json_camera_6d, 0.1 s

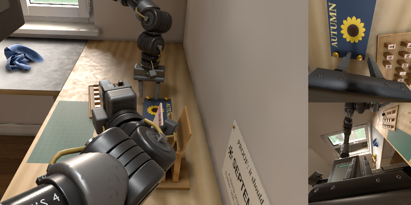R -97 -24 559, -39 -51 77, -4 84 54, 16. L -20 -28 1072, -4 84 54, -99 -9 7, 50. Base. Camera 602, 4 -84 -54
{"right": {"position": [-0.097, -0.024, 0.559], "rotation": [0.920, -0.182, 0.347, -0.037, 0.841, 0.540], "gripper": 0.016}, "left": {"position": [-0.020, -0.028, 1.072], "rotation": [-0.105, 0.533, -0.840, -0.994, -0.090, 0.067], "gripper": 0.050}, "base": [0.000, 0.000, 0.000]}

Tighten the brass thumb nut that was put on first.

{"right": {"position": [-0.097, -0.024, 0.558], "rotation": [0.920, -0.182, 0.347, -0.038, 0.840, 0.541], "gripper": 0.016}, "left": {"position": [-0.022, -0.055, 1.052], "rotation": [-0.103, 0.534, -0.839, -0.994, -0.089, 0.066], "gripper": 0.050}, "base": [0.000, 0.000, 0.000]}
